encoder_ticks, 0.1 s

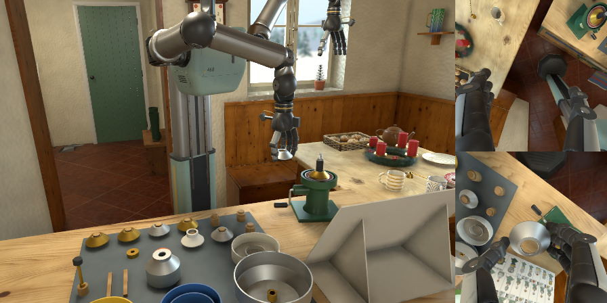R joints 102 15 -112 94 -70 11 65, 525 -47 247, -1 1 -100, -22 98 1, 68, tips 0 -46 145, 23 33 147, 0 40 147, -23 34 146. L joints 9 141 6 115 -78 52 -151, 365 431 566, 0 0 -100, 0 -100 0, 126, tips 0 76 145, 23 -74 147, 0 -74 147, -23 -74 147. Torso joints 922. Base. Camera 1231 -857 607, -74 60 -31, 63 77 -2
3206,2218,775,3112,1250,2168,2793,68,0,-46,145,23,33,147,0,40,147,-23,34,146,2149,3648,2117,3356,1155,2636,332,126,0,76,145,23,-74,147,0,-74,147,-23,-74,147,922,0,0,2048

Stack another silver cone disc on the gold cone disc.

3236,2122,759,3007,1258,2236,2788,54,0,-41,145,23,30,146,0,39,147,-23,31,146,2149,3647,2116,3356,1156,2635,333,126,0,76,145,23,-74,147,0,-74,147,-23,-74,147,922,0,0,2048
